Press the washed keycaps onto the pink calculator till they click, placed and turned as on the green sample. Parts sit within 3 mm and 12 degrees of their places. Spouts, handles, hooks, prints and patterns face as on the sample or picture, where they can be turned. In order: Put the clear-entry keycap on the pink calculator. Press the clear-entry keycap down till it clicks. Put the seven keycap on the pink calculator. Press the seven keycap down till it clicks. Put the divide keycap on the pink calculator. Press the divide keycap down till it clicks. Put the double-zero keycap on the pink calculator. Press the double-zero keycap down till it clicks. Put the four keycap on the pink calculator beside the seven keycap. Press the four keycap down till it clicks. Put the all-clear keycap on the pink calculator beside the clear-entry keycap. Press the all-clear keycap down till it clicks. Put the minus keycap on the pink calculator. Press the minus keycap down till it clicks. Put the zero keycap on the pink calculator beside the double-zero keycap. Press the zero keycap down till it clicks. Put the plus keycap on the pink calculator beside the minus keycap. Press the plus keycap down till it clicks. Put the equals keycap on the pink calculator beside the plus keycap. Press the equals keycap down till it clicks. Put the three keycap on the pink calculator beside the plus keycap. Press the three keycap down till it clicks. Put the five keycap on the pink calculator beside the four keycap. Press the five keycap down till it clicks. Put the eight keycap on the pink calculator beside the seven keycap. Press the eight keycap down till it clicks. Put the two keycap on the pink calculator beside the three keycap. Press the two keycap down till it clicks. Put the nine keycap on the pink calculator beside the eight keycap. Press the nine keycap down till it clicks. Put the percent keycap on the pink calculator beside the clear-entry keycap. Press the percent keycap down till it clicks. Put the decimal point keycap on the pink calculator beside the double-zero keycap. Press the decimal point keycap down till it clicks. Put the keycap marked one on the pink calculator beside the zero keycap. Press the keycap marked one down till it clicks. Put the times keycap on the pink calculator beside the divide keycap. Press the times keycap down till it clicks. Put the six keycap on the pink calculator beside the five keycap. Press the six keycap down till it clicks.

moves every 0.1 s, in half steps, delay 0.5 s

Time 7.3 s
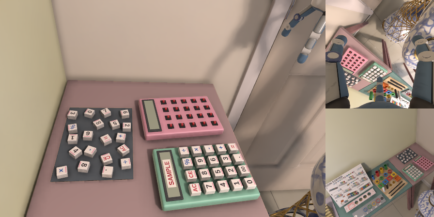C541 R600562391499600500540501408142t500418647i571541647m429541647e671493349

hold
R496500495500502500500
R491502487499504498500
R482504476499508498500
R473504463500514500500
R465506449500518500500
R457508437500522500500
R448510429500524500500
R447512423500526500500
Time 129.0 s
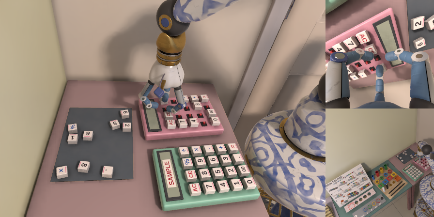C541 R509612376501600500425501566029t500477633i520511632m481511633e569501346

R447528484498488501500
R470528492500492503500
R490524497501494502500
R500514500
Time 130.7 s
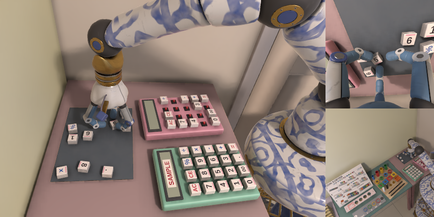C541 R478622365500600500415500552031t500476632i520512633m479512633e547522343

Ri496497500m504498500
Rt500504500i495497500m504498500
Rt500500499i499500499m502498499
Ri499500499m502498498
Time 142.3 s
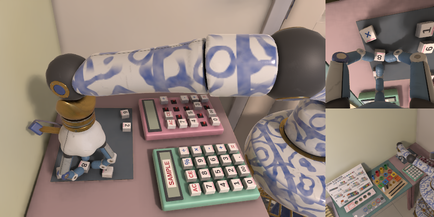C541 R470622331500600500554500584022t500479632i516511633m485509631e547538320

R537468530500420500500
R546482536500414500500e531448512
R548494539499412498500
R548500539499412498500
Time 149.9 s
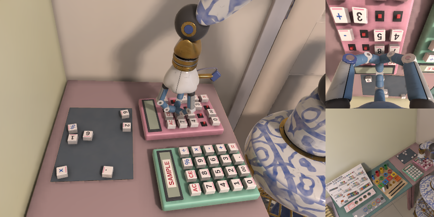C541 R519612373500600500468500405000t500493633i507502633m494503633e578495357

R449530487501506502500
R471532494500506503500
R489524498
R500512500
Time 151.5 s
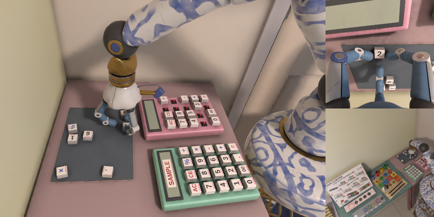C541 R485621365500600500459500409031t500476633i520512633m479512633e553514352

hold
Rt500504500i496497500m504498500
Rt500499499i499499499m501500500
Rt500501498i497497497m501499499
hold
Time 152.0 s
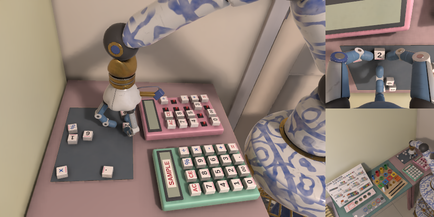C541 R485622365500600500459500409030t500477633i520512633m480512632e552514352

Rt500503499i497497498m502499499
hold
hold
R500496500
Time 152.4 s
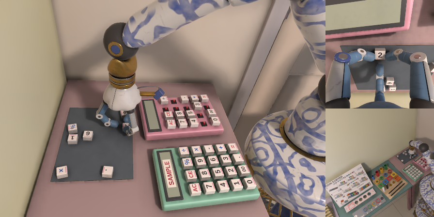C541 R485622365500600500459500409023t500480634i517511634m484510633e552514352

R500490500
R500482500
R501472502500504500500
R504462502500520500500
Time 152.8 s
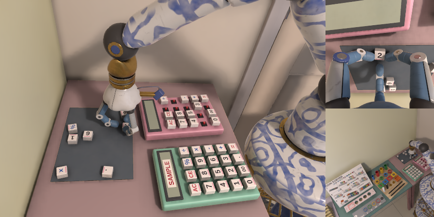C541 R485622365500600500459500409022t500480633i516511633m485509632e552514352

R512456503500540500500
R529460506500560500500e529476482
R544468510500576500500
R553482511500584500500
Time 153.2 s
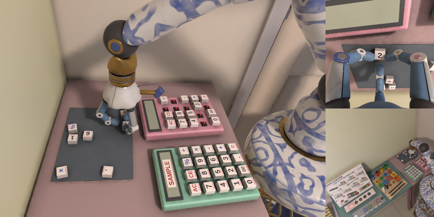C541 R485620364500600500459500409022t500480633i516511633m485509631e553513352

R557494513500584497500
R559500514500584497500
R559500514502584499500
R561500513502584499500
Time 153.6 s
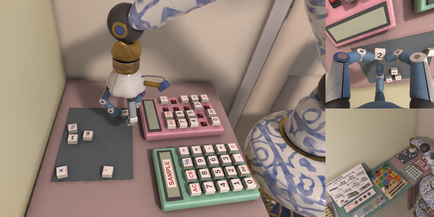C541 R489611366500600500435500424022t500480633i516511633m485509631e558509350

R560500511500584500500e533482484
R558500512500582500500e533484484
R559500514500582497500
R559500514500584497500
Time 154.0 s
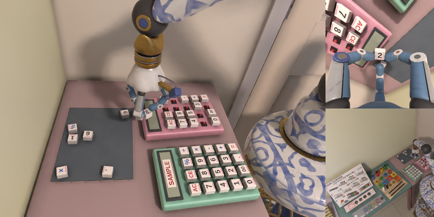C541 R501609368500600500402500478022t500480633i516511633m485509631e566503347

R559498514502584499500
R559500514500584500500
R559500514500584500500
R557500513500584497500e530490491
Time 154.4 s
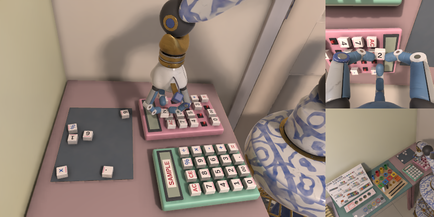C541 R514609371499600500409499541022t500480633i516511633m485509631e574498344

R555502512500582497500e527494486
R546504509502570499500e521496488
R536504509502556499500e513498488
R524506505500538497500
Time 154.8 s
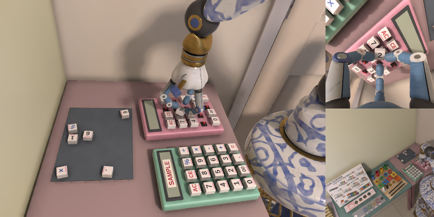C541 R527609375499600500451500587022t500480633i516511633m485509631e582495344

R514508502502520499500
R507504503
hold
hold
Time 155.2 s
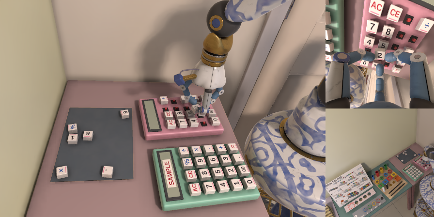C541 R539610378499600500509500600022t500480633i516511633m485509631e589493342

hold
R500510500499498498500
R501520502499494498500
R500518503
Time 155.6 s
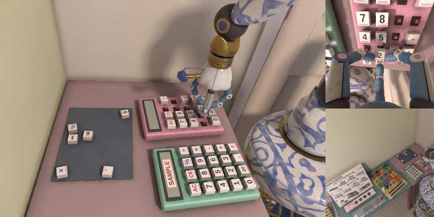C541 R542611378500600500528500596022t500480633i516511633m485509631e589493341

R500510500
R500506500
R500504500
R500502500500500503500
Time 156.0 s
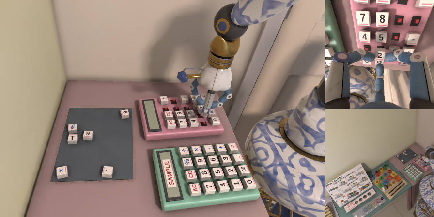C541 R543612378500600500527500596022t500480633i516511633m485509631e588493341

R500500500
R500500500500500500500
hold
Rt500502499i499497499
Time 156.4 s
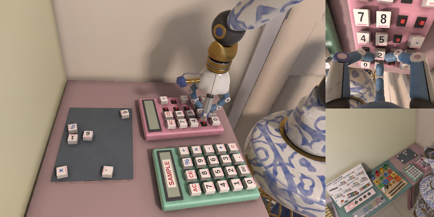C541 R543615379501600500525500597022t500480633i516511633m485509631e585494341

Rt500501500i500499500
Rt500499500i501500500
Rt500498500i501501500m499501500
Rt500497500i502501500m498501500
